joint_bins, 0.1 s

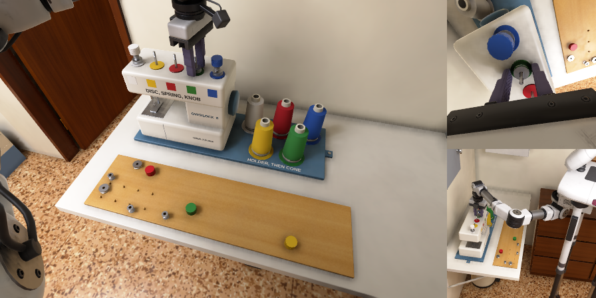R joints -66 100 85 94 -100 -94 54, 748 167 250, 0 0 -100, -99 -13 0, 36. Torso joints 657. Base. Camera 324 -201 588, 54 37 -76, 55 -83 -1

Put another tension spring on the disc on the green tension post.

128 130 125 127 126 125 128 83 128 128 128 128
